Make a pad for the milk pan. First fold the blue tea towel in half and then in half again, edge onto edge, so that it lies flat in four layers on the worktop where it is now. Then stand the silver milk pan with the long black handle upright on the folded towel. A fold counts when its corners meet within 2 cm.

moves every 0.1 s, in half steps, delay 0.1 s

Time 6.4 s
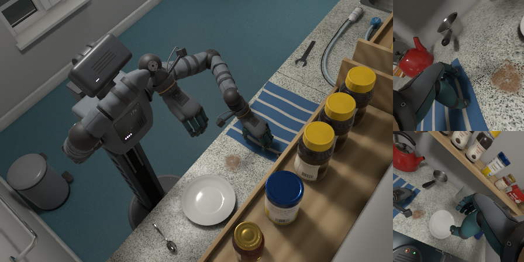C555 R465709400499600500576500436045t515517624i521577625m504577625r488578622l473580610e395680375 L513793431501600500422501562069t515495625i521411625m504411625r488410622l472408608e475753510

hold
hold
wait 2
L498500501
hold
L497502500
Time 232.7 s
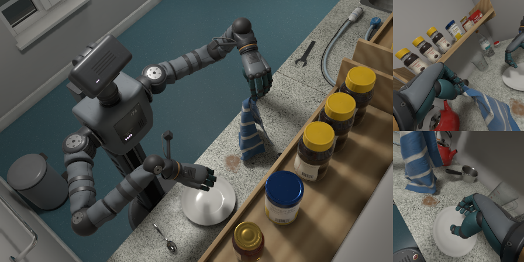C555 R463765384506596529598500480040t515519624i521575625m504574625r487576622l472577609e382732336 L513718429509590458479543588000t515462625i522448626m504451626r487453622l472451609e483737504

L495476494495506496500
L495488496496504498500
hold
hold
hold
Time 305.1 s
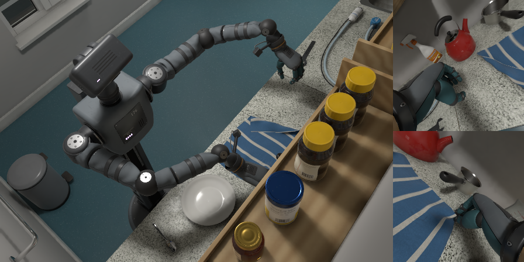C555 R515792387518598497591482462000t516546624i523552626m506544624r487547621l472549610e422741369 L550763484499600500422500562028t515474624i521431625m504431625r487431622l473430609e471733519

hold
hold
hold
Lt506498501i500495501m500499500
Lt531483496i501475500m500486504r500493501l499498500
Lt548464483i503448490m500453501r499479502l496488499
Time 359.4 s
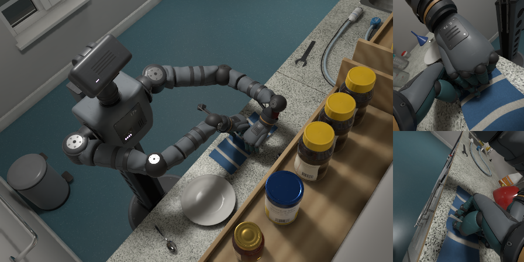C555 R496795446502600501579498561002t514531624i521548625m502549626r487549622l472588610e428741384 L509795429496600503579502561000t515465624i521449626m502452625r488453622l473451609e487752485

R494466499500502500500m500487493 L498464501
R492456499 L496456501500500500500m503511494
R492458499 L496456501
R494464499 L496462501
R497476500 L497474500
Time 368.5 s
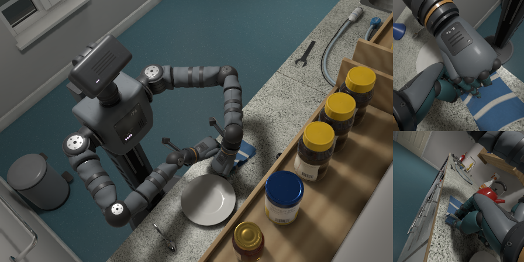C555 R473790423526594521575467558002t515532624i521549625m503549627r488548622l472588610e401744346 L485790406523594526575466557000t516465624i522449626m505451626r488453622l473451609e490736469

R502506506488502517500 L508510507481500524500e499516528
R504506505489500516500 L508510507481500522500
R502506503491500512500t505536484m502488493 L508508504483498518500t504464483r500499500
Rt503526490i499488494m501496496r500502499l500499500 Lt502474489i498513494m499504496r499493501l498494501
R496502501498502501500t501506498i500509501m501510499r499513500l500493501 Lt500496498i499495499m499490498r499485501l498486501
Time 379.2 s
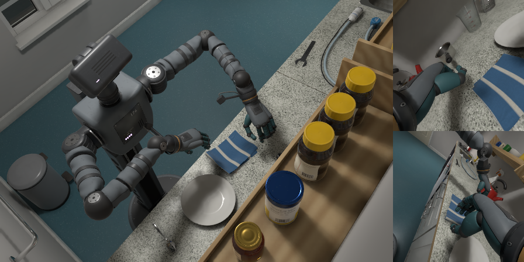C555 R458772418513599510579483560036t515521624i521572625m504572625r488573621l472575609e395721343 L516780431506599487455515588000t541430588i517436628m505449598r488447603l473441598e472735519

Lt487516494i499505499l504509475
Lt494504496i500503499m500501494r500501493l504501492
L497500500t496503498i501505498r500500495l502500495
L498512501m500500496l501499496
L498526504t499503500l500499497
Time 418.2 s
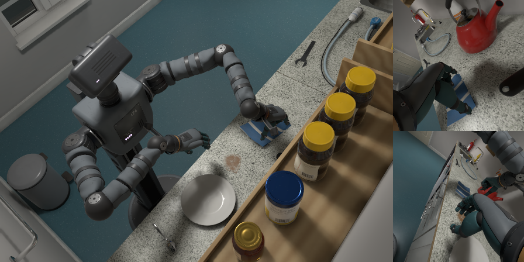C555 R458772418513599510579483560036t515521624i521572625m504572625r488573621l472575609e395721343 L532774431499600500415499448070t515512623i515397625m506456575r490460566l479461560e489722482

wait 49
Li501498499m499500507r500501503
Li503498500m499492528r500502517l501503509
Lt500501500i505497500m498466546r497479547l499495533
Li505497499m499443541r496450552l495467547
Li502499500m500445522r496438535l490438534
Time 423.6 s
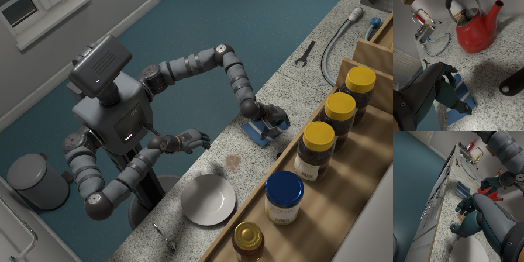C555 R458772418513599510579483560036t515521624i521572625m504572625r488573621l472575609e395721343 L532774431499600500415499448080t515512623i519395624m505439614r489455601l480462582e489722482

Lm499472504r500456510l492444512
Li500497499m499488499r501477499l498469496
Lr501489498l501488494
L496498505502502496500t500496501i501505501m500504500r500503499l502509503
L495498524506506488500t500490501i500511501m500512500r500510499l501505503
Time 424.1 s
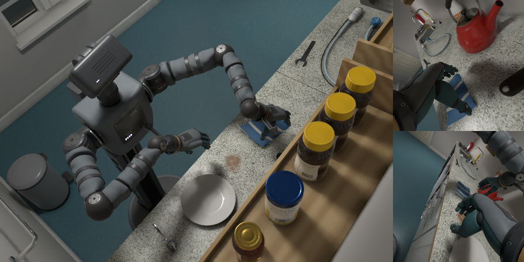C555 R458772418513599510579483560036t515521624i521572625m504572625r488573621l472575609e395721343 L532774431499600500415500448096t515512623i521394624m504395625r487395622l472400604e489722482

L495498544508510481500t500487501i500512501m500513500r500511500
L495498556511512477500t500486500i500512500m500512500r500511500l500504502
L495498561513514473500t500488500i500512500m500512500r500512500l500510502
L495498564514514472500t500487500i500511500m500512500r500512500l500515501
L495498564515514474500t500487500i500511500m500512500r500512500l500512500
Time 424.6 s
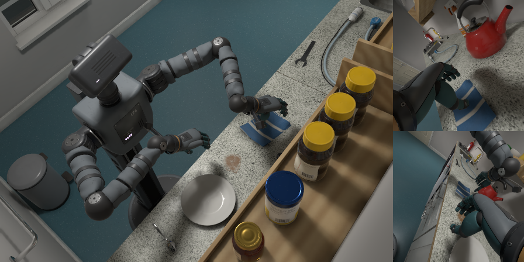C555 R458772418513599510579483560036t515521624i521572625m504572625r488573621l472575609e395721343 L533774445521597508412522458065t515494624i521414625m504415625r487414622l473414610e486724495

L495500564514516472500t500488500i500512500m500512500r500512500l500510499
L493500565514516472500t500490500i500512500m500510500r500511500l500505500
L493500565514514472500t500492500i500505500m500505500r500505500l500505500
L493502565514514472500t500498500i500504500m500503500r500503500
L492504563513516473500t500497500
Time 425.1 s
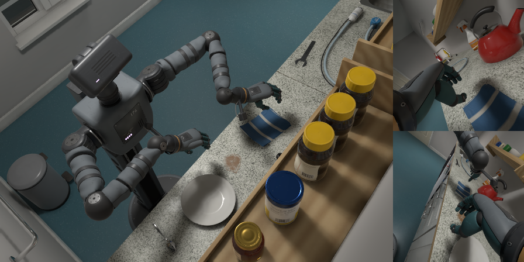C555 R458772418513599510579483560036t515521624i521572625m504572625r488573621l472575609e395721343 L533774464547587516417550476034t515478624i521429626m504429625r487429622l472427609e476732513

L493506560511516472500t500497499i500504499
L491508559509514468500t499500500i500501500
L489508556506514468500t500497500i500502500m500501500
L489510556505516469500t501491498i500505499m500503499
L489514556503516468500t500499500i500499500m500501500e450490527
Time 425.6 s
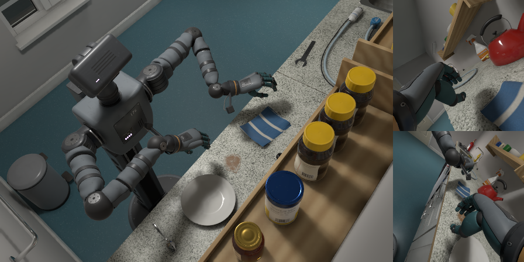C555 R458772418513599510579483560036t515521624i521572625m504572625r488573621l472575609e395721343 L532776480572568514432573492029t515475624i521432625m504431625r487430622l472428609e458739530

L488516554505514469500m500499500e474476515
L487518547504514472500e492478503
L488522541504512475500e508484494
L489526536502510479500t500501500e524492489
L490528527499508486500e532496483
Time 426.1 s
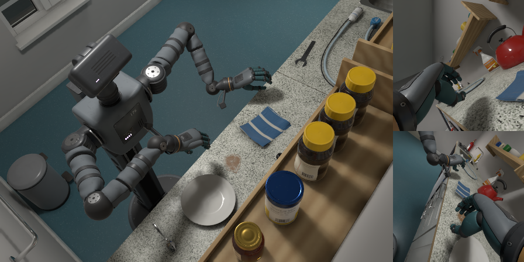C555 R458772418513599510579483560036t515521624i521572625m504572625r488573621l472575609e395721343 L530781494588547505453588502029t515475624i521431625m504430625r487430622l472428609e451734534

L493528520500506490500e534500482
L494522515500504493500e531504482
L494514509499502496500
L495506504
hold
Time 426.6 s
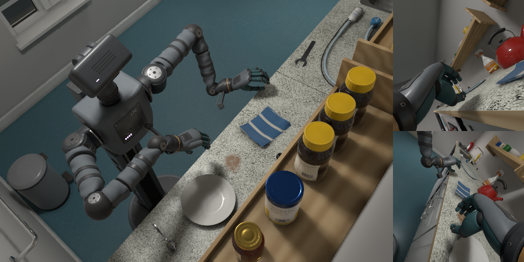C555 R458772418513599510579483560036t515521624i521572625m504572625r488573621l472575609e395721343 L529787498592540501460591504030t515475624i521431625m504430625r487430622l472428609e458735530

hold
L500484490500498507500t500503500i500498500m500498500r500498500l500498500
Re503502500 L501468477499494516500t500508500i500492500m500492500r500492500l500492500e474478515
L500454463498492521500t500512500i500488500m500488500r500488500l500488500
L500448450497492527500
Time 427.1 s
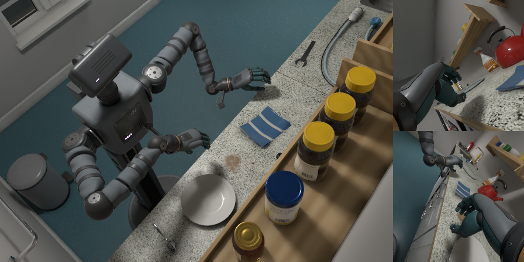C555 R458772418513599510579483560036t515521624i521572625m504572625r488573621l472575609e395721343 L529783495588548503452588502039t515480624i521426625m504426625r487425622l472423609e456732531

L499452441494490529500t500506500
L496460438490488527500
L494470435489486526500
L493480433487484527500
L492484432487484527500
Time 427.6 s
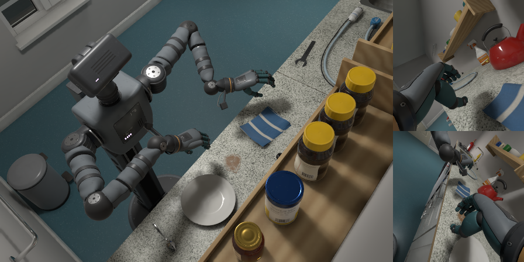C555 R458772418513599510579484560036t515521624i521572625m504572625r488573621l472575609e395721343 L528773478572569508431572489055t515488624i521418625m504418625r487418622l472416609e455732532

L490486430489484528500
L490486430489484528500
L490486430487484527500
L490488430487486527500
L493490430487486527500
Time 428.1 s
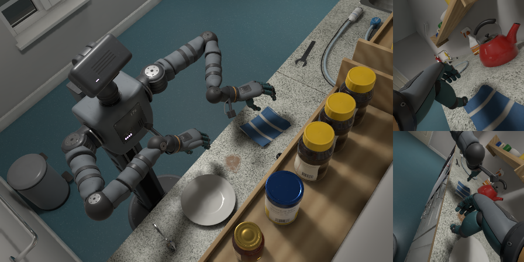C555 R458772418513599510579484560036t515521624i521572625m504572625r488573621l472575609e395721343 L526770459549587508418549471055t515488624i521418625m504418625r487418622l472416609e474735517

L496494431487484527500
L496498428486482525500
Re500502500 L496502418484482522500e539490411
L496508411480480517500e531488405
L498514407481478514500e524488405
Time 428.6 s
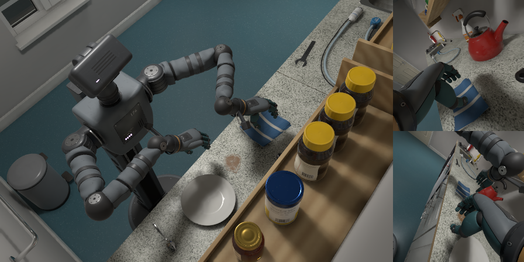C555 R458772418513599510579484560036t515521624i521572625m504572625r488573621l472575609e395721343 L524770437526596501416524452055t515488624i521418625m504418625r487418622l472416609e487733494

L500518410481478514500e515480406
L502516419481480512500e507476422
L502514432483484510500e502480432
L501512444486488508500e498488444
L500508460491490504500e498500457
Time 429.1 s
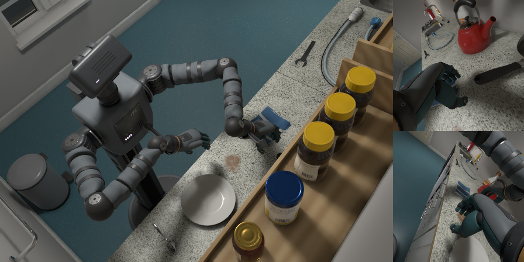C555 R458772418513599510579484560036t515521624i521572625m504572625r488573621l472575609e395721343 L525775414515598489425504434055t515488624i521418625m504418625r487418622l472416609e490728471

L497504480
L497500492498500501500
hold
hold
L497500502
hold
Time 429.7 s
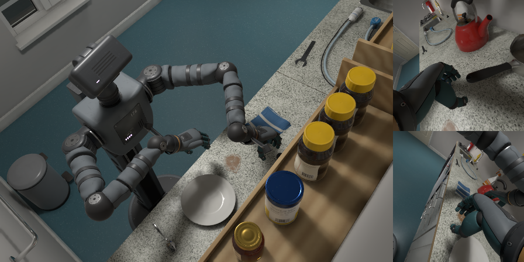C555 R458772418513599510579483560036t515521624i521572625m504572625r488573621l472575609e395721343 L525776410513598486427500432055t515488624i521418625m504418625r487418622l472416609e490728465

L505504494
L520510483499500498500
L531516475499502498500
L535520469
L532522469499502498500
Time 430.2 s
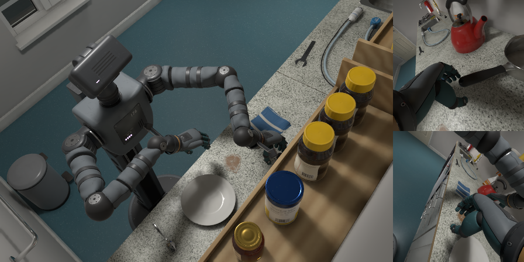C555 R458772418513599510579483560036t515521624i521572625m504572625r488573621l472575609e395721343 L530779405513598485426500433055t515488624i521418625m504418625r487418622l472416609e489729462

L529524469499502498500
L526528468
L523530468
L519528471
L513522478
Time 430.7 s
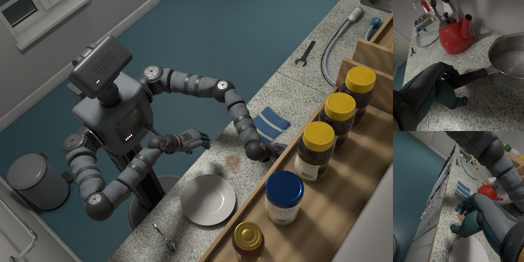C555 R458772418513599510579483560036t515521624i521572625m504572625r488573621l472575609e395721343 L539787396513598485426500433055t515488624i521418625m504418625r487418622l472416609e487734450

L506514488
L499504496
hold
hold
L497500502t500494500i500505500m500505500r500505500l500506500
hold
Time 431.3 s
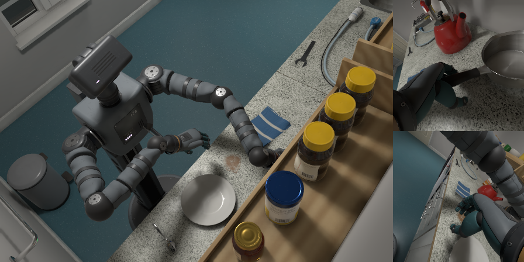C555 R457772418513599510579483560036t515521624i521572625m504572625r488573621l472575609e395721343 L540790393514598485426500433055t515488624i521418625m504418625r487418622l472416609e485736445

Li500505500m500505500r500505500l500505500
Lt500496500i500505500m500505500r500505500l500505500
Lt500497500i500505500m500505500r500505500l500506500
Lt500497500i500505500m500505500r500505500
Lt500497500i500505500m500505500r500505500l500505500
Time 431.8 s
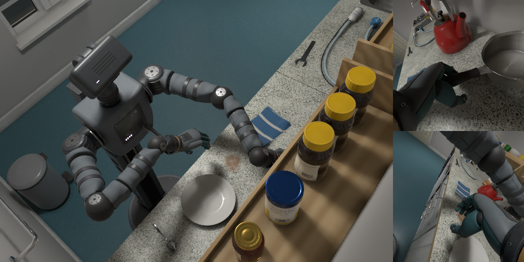C555 R458772418513599510579483560036t515521624i521572625m504572625r488573621l472575609e395721343 L541790393514598485426500433040t515481624i521426625m504426625r487426622l472425609e485736445

Lt500496500i500505500m500505500r500505500l500505500
Lt500496500i500505500m500505500r500505500l500505500
Lt500496500i500505500m500505500r500505500l500505500
Lt500496500i500505500m500505500r500505500l501505500
Lt500496500i500505500m500505500r500505500l501505500
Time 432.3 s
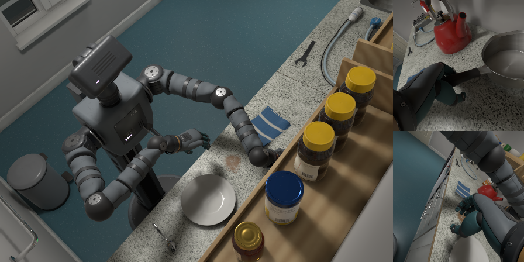C555 R458772418513599510579483560036t515521624i521572625m504572625r488573621l472575609e395721343 L541790393514598485426500433027t515476624i521434625m504434625r487433622l472433609e485736445

Lt500496500i500505500m500505500r500505500l500505500
Lt500496500i500505500m500505500r500505500l500505500
Lt500496500i500505500m500505500r500505500l500505500
Lt500496500i500506500m500505500r500505500l500505500
Lt500495500i500506500m500505500r500506500l500505500
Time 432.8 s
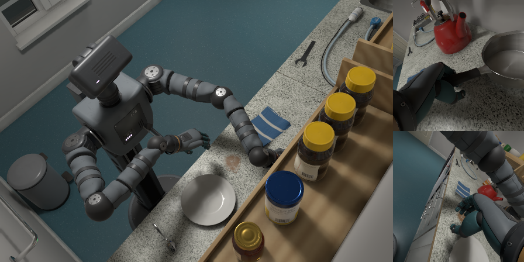C555 R458772418513599510579483560036t515521624i521572625m504572625r488573621l472575609e395721343 L541790393514598485426500433014t515470624i521441626m504441625r487441622l472441609e485736445

Lt500495500i500503500m500505500r500506500l500505500
Lt500495500i500499500m500505500r500505500
Lt500495500
Lt500495500
Lt500495500
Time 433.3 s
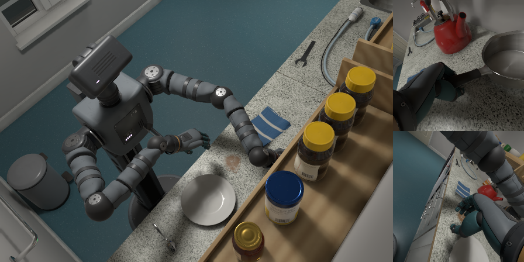C555 R458772418513599510579483560036t515521624i521572625m504572625r488573621l472575609e395721343 L541790393514598485426500433002t515463624i521444626m504449625r487449622l472447609e485736445

hold
Lt500492497i500506498m500502499r500504500l500504500
Lt502481491i499513495m500506497
Lt504470483i499519491m501509495
Lt505470483i499519491m501509495
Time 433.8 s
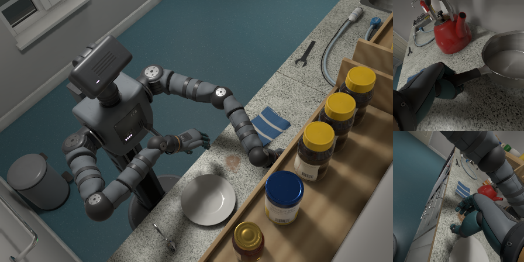C555 R458772418513599510579483560036t515521624i521572625m504572625r488573621l472575609e395721343 L541790393514598485426500433000t515456623i521446625m504451625r487452622l472450609e485736445

Ll501502499
Lt505474485i500520490
hold
Li499521490
L495496504t504475486i497520491l499500500
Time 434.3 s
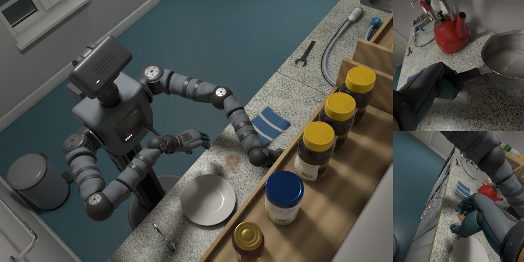C555 R458772418513599510579483560036t515521624i521572625m504572625r488573621l472575609e395721343 L541790393514598485426500433000t515452621i523447625m504453623r487453622l473452608e485736445

hold
Li498521490
Ll501500500
hold
L497496502499502498500
L496484508492504493500t505476487m501507497
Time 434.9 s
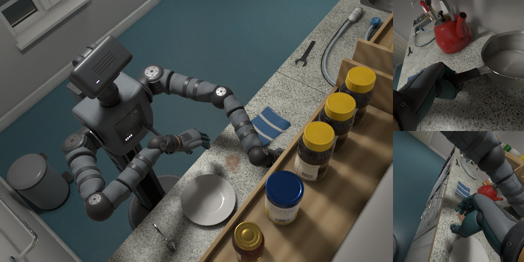C555 R458772418513599510579483560036t515521624i521572625m504572625r488573621l472575609e395721343 L540790394514598485425500433000t515452621i521446625m504454623r487453622l473452608e485736445

L492472516486506488500i498522489
Re500500500 L486466525482508486500i498521489e520480567
L485464531482508486500
L485468531484506489500m500506496
L486474525488504491500
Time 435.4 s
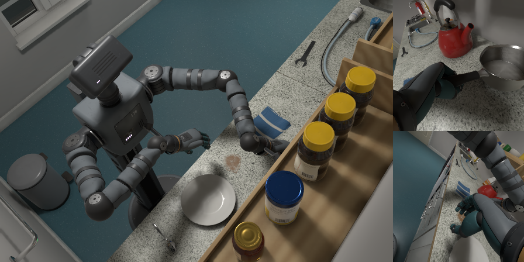C555 R458772418513599510579483560036t515521624i521572625m504572625r488573621l472575609e395721343 L539783399522593471421500438000t516453622i521446625m505455624r487453622l473452608e489732461

L491484514
L495490504i498522490
hold
L497496500498500497500i498522489
hold
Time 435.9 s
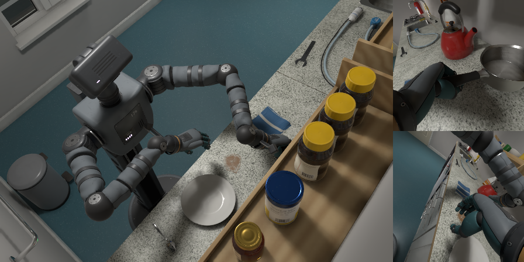C555 R458772418513599510579483560036t515521624i521572625m504572625r488573621l472575609e395721343 L538780402524592468421500439000t516453621i522446625m504457622r487453622l473452608e490731467

hold
Li498522489
L496496501496500498500
L494496509496502495500t505476487
L493494525496506495500
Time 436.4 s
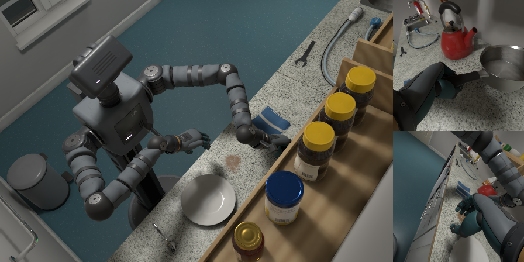C555 R458772418513599510579483560036t515521624i521572625m504572625r488573621l472575609e395721343 L538780402524591468421500439000t515453621i521446625m504457622r487453622l473452608e490732467

L491492542499510496500i499523489
L489490558499514496500
L487492570499516496500t505476488i499523488
L486490575500518493500
L483490575500520493500i499524488
